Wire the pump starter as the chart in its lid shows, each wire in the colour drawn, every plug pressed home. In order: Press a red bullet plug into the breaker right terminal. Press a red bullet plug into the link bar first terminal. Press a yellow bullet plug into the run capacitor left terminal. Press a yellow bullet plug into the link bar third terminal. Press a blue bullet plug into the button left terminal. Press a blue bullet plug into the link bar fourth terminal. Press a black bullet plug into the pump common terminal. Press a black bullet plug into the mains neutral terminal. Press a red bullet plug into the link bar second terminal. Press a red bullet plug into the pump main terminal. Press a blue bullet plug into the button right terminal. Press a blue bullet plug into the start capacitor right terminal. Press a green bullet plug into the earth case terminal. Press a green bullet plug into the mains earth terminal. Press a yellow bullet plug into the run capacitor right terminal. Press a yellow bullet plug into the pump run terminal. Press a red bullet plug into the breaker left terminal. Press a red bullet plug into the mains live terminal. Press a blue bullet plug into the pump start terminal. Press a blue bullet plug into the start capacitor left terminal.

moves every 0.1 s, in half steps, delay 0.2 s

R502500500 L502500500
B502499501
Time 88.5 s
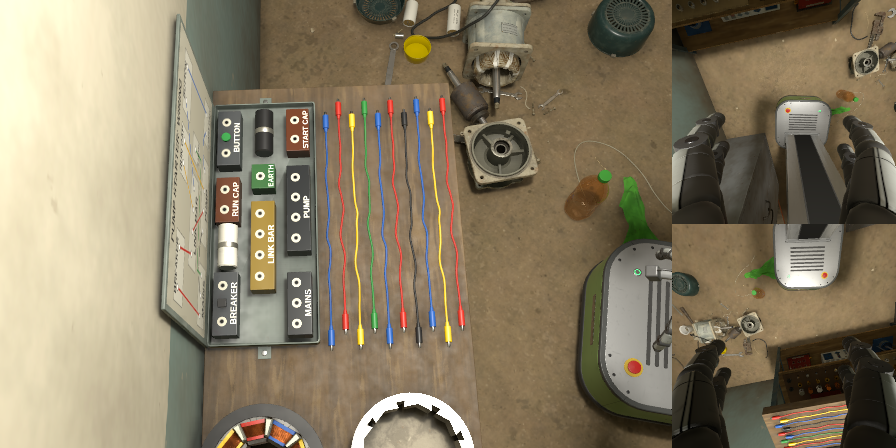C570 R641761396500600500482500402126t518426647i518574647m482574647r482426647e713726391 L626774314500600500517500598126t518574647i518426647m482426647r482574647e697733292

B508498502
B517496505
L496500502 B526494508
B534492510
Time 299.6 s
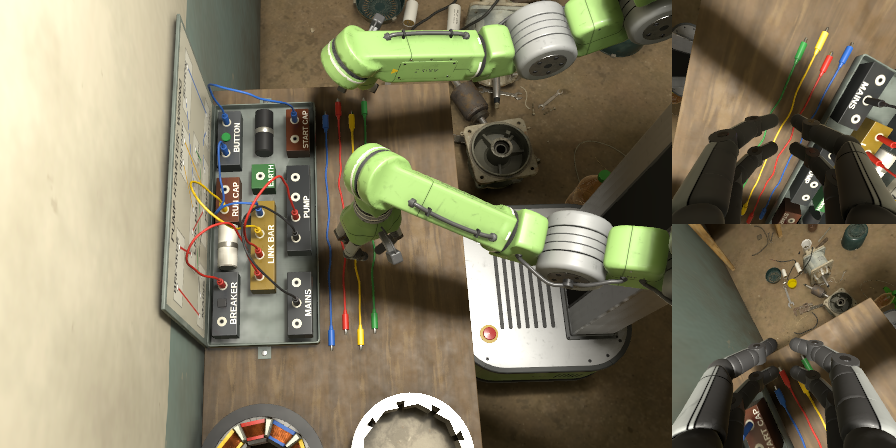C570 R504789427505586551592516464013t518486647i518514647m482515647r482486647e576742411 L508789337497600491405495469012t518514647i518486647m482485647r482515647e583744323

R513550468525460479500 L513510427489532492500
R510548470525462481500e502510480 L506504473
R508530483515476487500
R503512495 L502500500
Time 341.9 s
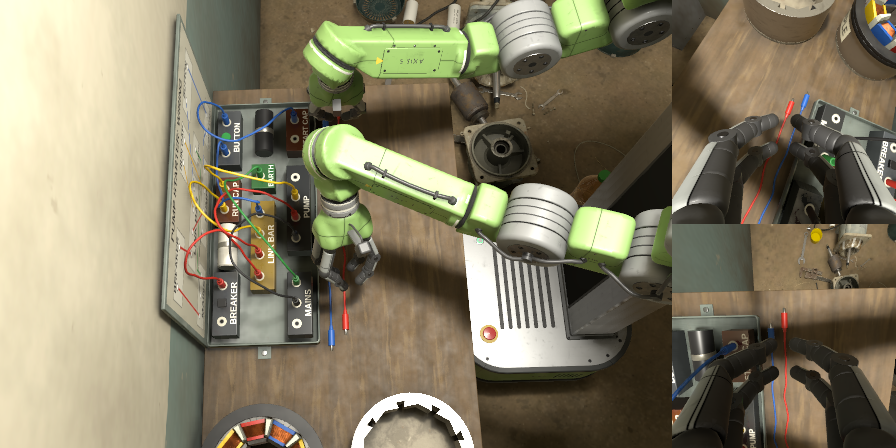C570 R494791411500598518600499503012t518486647i518514647m482514646r482486646e570740412 L498791327506584446405488471012t518514647i518486647m482486647r482515647e567738333

L504556452472538478500
L502534472482524488500
L502512490493510496500
hold
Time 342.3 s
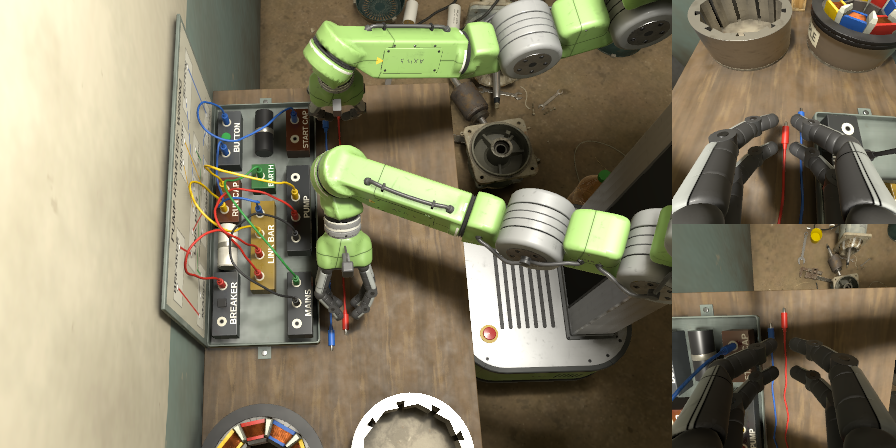C570 R494791411500598518600500503012t518486647i518514647m482514646r482486646e570740412 L498801317503571430400500497012t518514647i518486647m482486647r482515647e568743333

hold
hold
L500516498e495496503
Re498496500 L500532498500500502500e491504502
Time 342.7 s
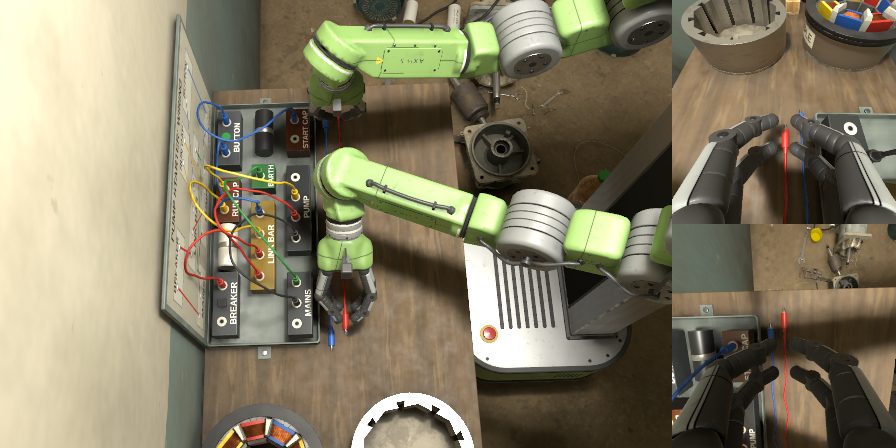C570 R494791411500598518600500503012t518486647i518514647m482514646r482486646e570740412 L498801317502571430400500498012t518514647i518486647m482486647r482515647e568744333

L502534500498500502500
L504528503494502501500
L513514505487508501500
L526506503481516502500
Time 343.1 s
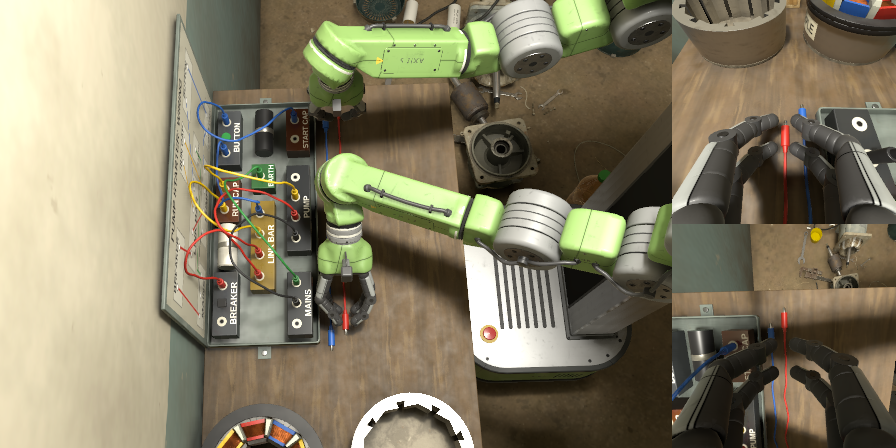C570 R494791411500598518600500503012t518486647i518514647m482514646r482486646e570740412 L498808317501568427400500499012t518514647i518486647m482486647r482515647e567745334

L532502505475520503500
L527500506469518502500
L521502508465512503500
L511506508463508502500
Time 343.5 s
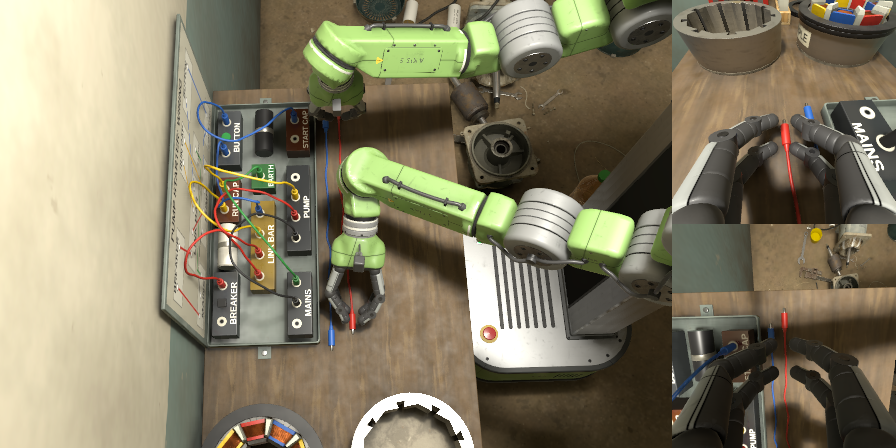C570 R494791411500598518600500503012t518486647i518514647m482514646r482486646e570740412 L503808318490553416401499511012t518514647i518486647m482486647r482515647e573748336

L503508507463504502500
L499508506465502503500
L500506502477500503500
L502504500r500501500
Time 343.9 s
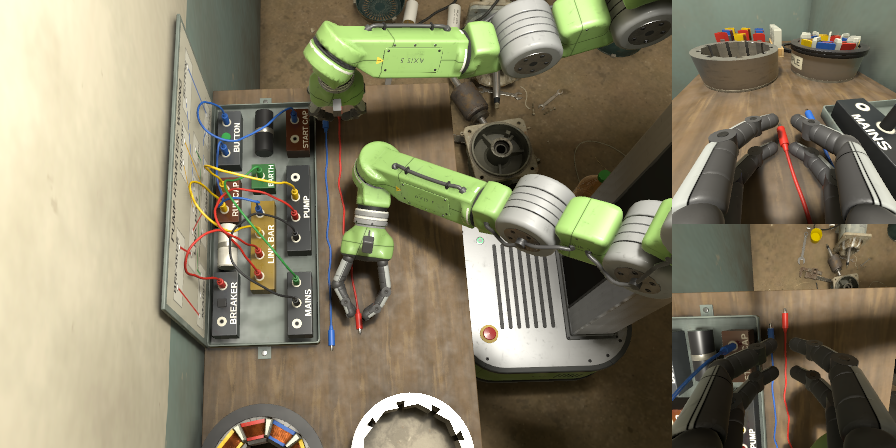C570 R494791411500598518600500503012t518486647i518514647m482514646r482486646e570740412 L503809319487531406401500514012t518514647i518486647m482485647r482513646e567748343

L503502496500500500500m500501499r500502500
L503502496
Lm500501499
Lr500502501
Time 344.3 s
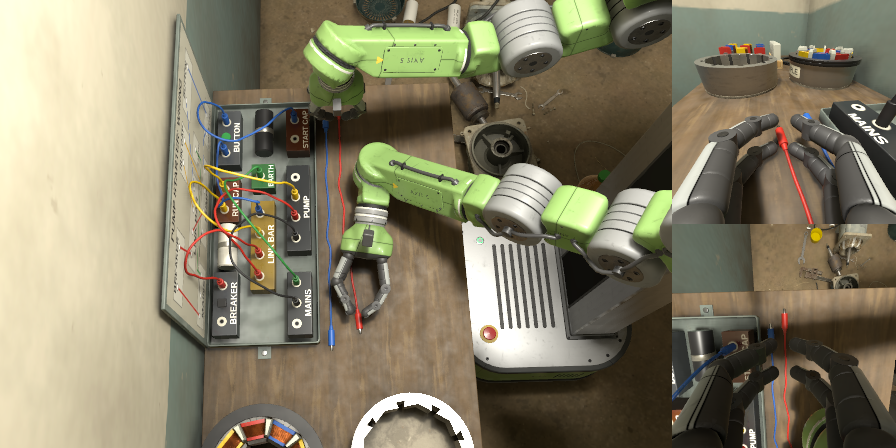C570 R494791411500598518600500503012t518486647i518514647m482514646r482486646e570740412 L503809320486527405401501515012t518514647i518486647m482485646r482513646e565748345

hold
Lm500502500
Lr500503501
hold
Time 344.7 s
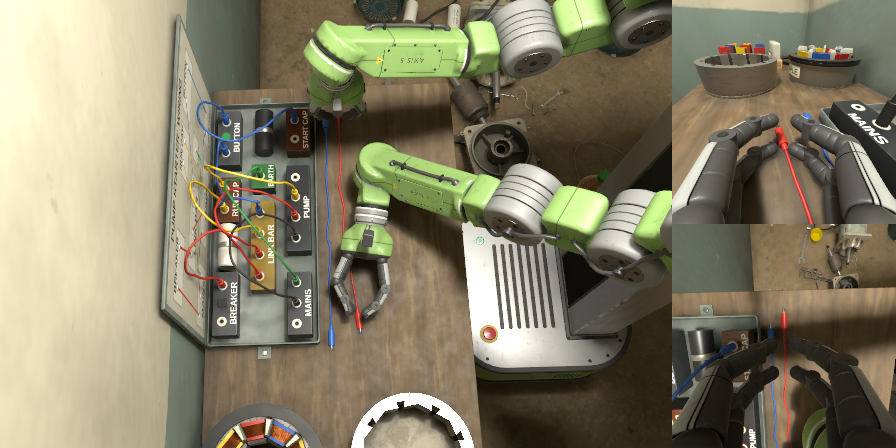C570 R494791411500598518600500503012t518486647i518514647m482514646r482486646e570740412 L503809320486527405401500515012t518514647i518486647m482485646r482513646e565748345

hold
Lm500516495r500485496
Lm500518494r500483495
Lm500512496r500486495
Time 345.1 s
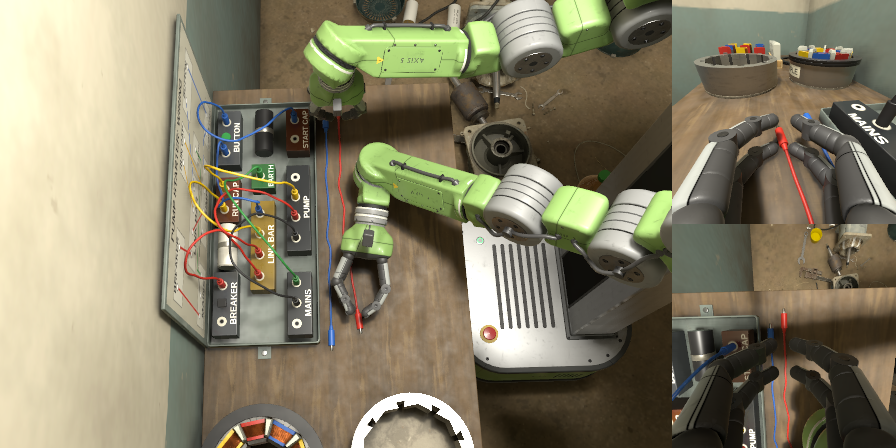C570 R494791411500598518600500503012t518486647i518514647m482514646r482486646e570740412 L503809320486527405401500515012t518514647i518486647m482489646r482512646e565748345

Lm499509497r498490496
Lm499509497r498491497
Lm499509497r497491497
Lr497491497
Lr496492497
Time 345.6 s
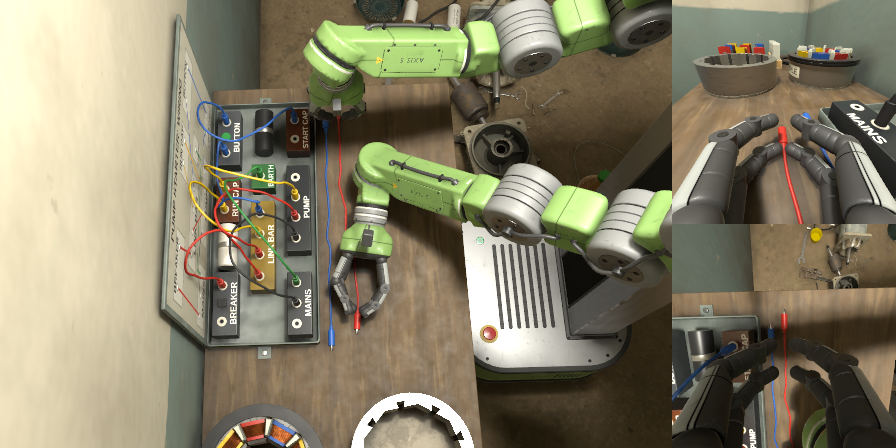C570 R494791411500598518600500503012t518486647i518514647m482514646r482486646e570740412 L503809320486527405401500515012t518514647i518486647m482492646r482509646e565748345

Lm500508497r496492497
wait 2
L503486496
L503472496504498499500
L501468496523496499500r500491497
L498472498541494498500r500489496e537496461
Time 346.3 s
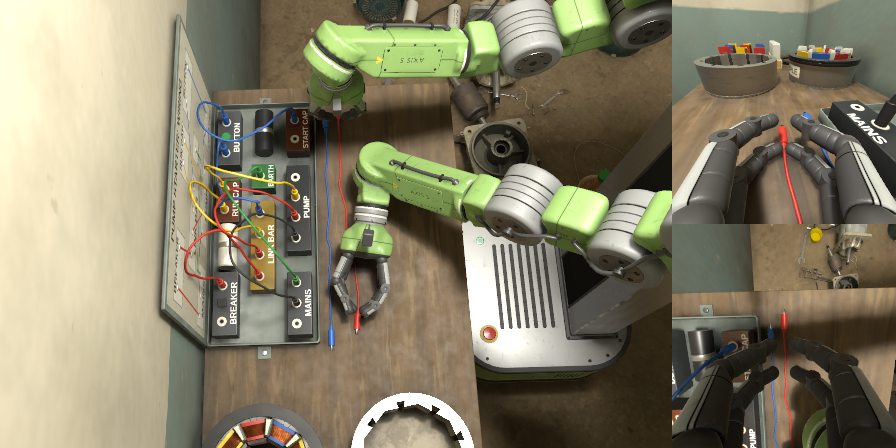C570 R494791411500598517600499503012t518486647i518514647m482514646r482486646e570740412 L503807320486528405401501515012t518514647i518486647m482492646r482510647e567747344

L498472500549494498500r500488496e533498458
L496474499552492497500
L496478501552492497500
R500502502504500501500 L494480501551492499500m500509496
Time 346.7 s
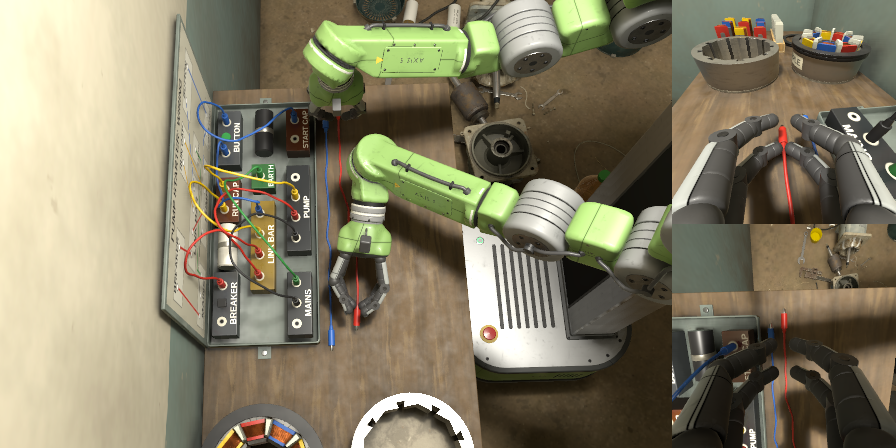C570 R494791411500598518600499503012t518486647i518514647m482514646r482486646e570739412 L503802320491558419400498510012t518514647i518486647m482491647r482509647e574746335

R500514510522500501500 L496480501551492499500
R501526516544500503500 L496480499554492497500
R500532518554500503500 L496482499554494497500
R498534518557500502500 L496482499552494497500
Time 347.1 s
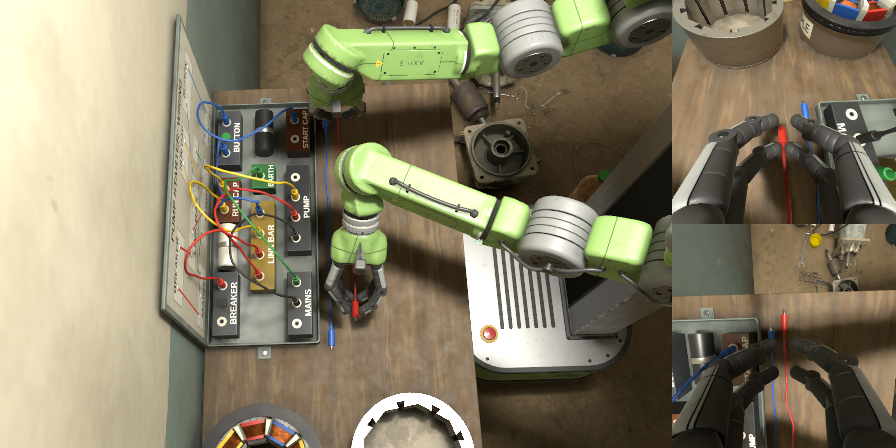C570 R494793413500596528600499502012t518486647i518514647m482514646r482486646e570740410 L502799321496581442400498504012t518514647i518486647m482491647r482508647e577744329

R498534520557500502500 L498482502552492497500
R498534520553500503500 L498486502549492498500
R499522512532498503500 L498490502531496500500
R503506505512498502500 L502494500512498501500
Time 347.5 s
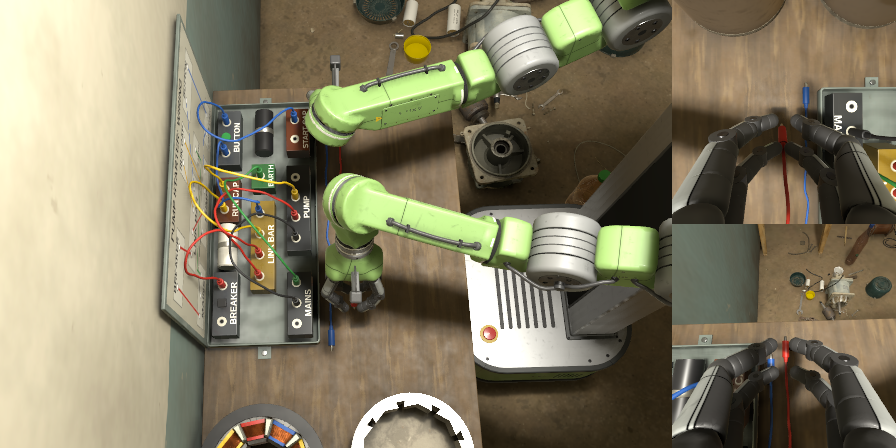C570 R493801418499574567600500502012t518486647i518514647m482514646r482486646e566743403 L501796322500598481400499498012t518514647i518486647m482491647r482508647e577743323

hold
hold
hold
R500500500
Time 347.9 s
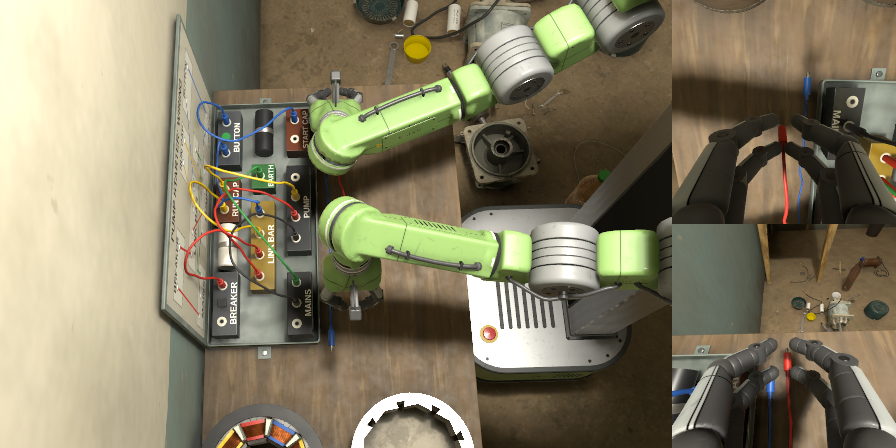C570 R493802419498571571600500503012t518486647i518514647m482514646r482486646e566743402 L500795322500599486400499497012t518514647i518486647m482491647r482508647e577743322

L500502500
hold
L502500502
hold
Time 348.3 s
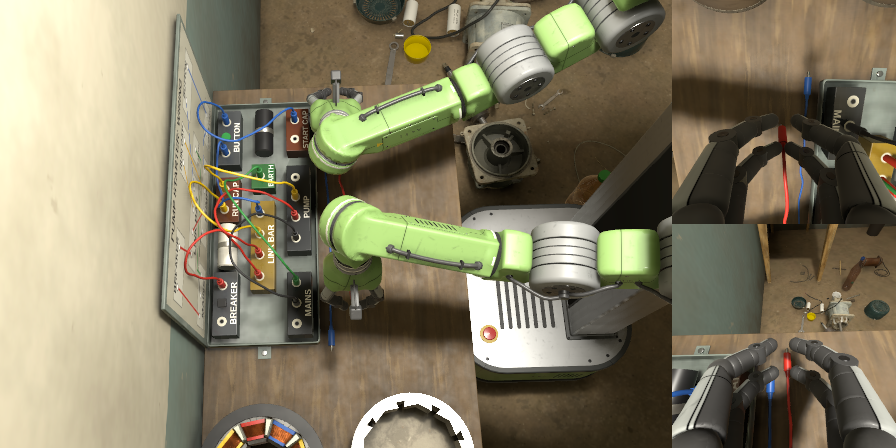C570 R493802419498571571600500503012t518486647i518514647m482514646r482486646e566743402 L500796322500599486400500497012t518514647i518486647m482491647r482508647e577743322

hold
hold
R506514501
R509530504500502498500
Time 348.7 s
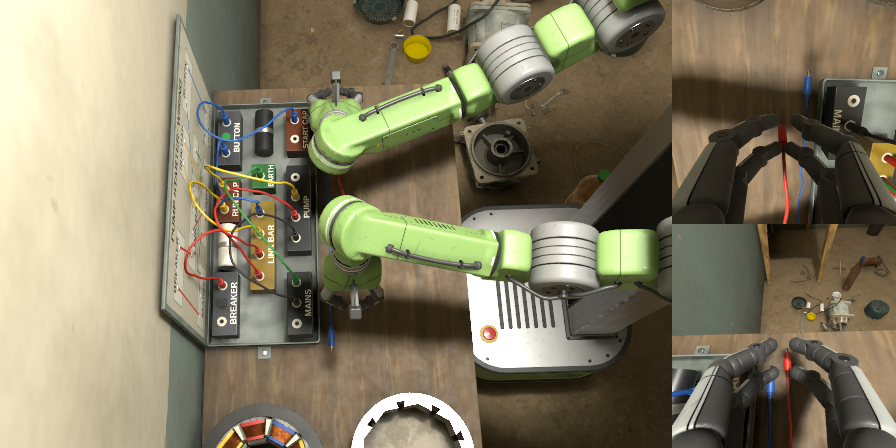C570 R493802419498571571600501503012t518486647i518514647m482514646r482486646e566743402 L500796323500599486400499497012t518514647i518486647m482491647r482508647e577744322

R508534502502502498500 L502498500
R506528499506500501500
R515518497512492501500
R525506497520484502500
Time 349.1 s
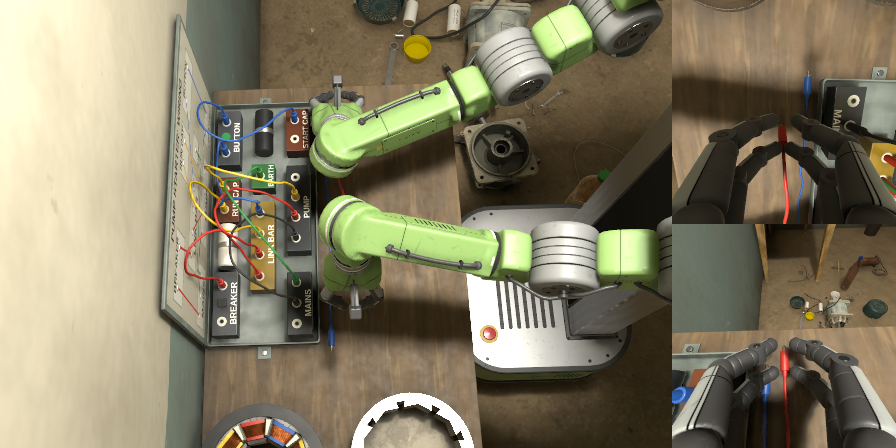C570 R494807419499570572600500502012t518486647i518514647m482514646r482486646e565745402 L500796323500599486400499497012t518514647i518486647m482491647r482508647e577743322

R529502496526480503500
R528500496532482505500
R520502494536488503500
R511506494538492504500
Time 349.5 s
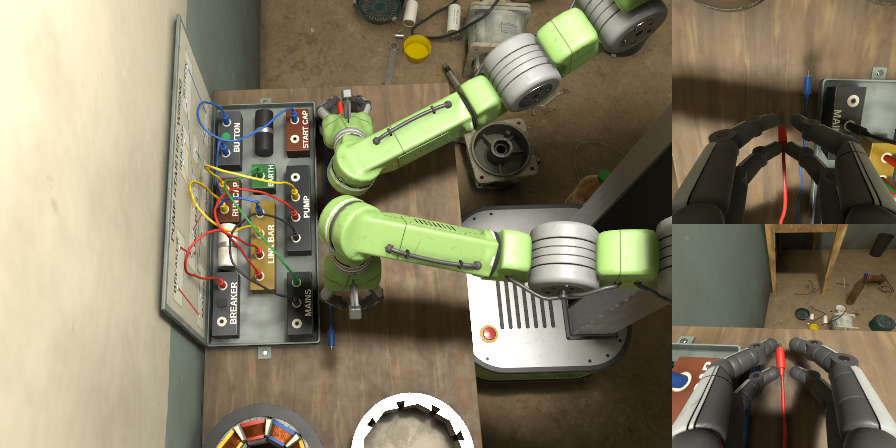C570 R499808419488555582599501514012t518486647i518514647m482514646r482486646e571749401 L501796323500599486400499497012t518514647i518486647m482491647r482508647e577743322

R502508492538496506500
R499508494536498505500
R499504496522500503500
Rr500498501
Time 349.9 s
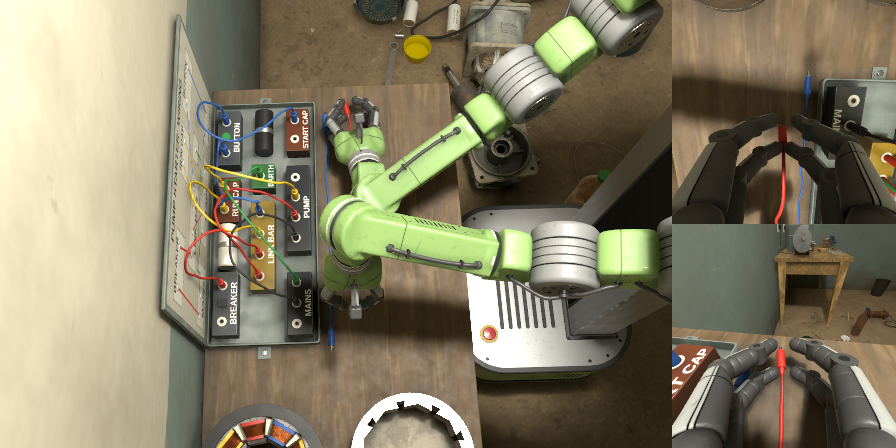C570 R500809418483534593598500518012t518486647i518514647m482514646r482487646e566749393 L500796323500599486400499497012t518514647i518486647m482491647r482508647e577743322

R502502502500500500500
hold
Rr500497501
hold
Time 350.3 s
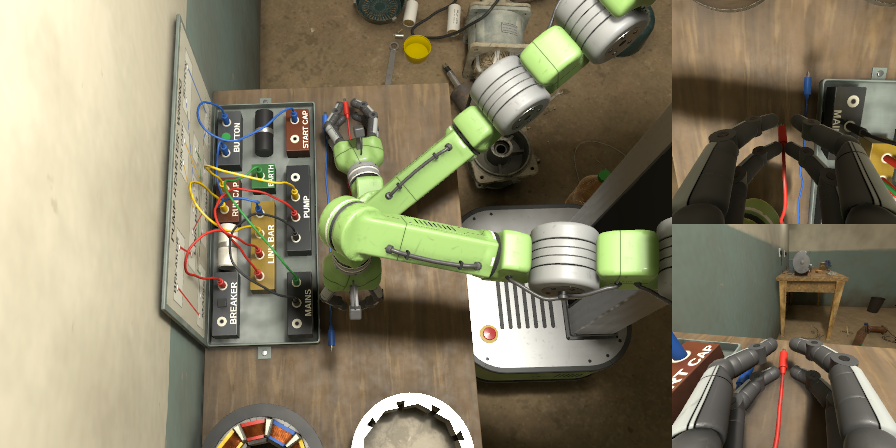C570 R499809417483527595598499518012t518486647i518514647m482514646r482487646e564749392 L501796323500599486400499497012t518514647i518486647m482491647r482508647e577743322

Rr500497501
hold
Rm500483495r500516495
Rm500482494r500517494
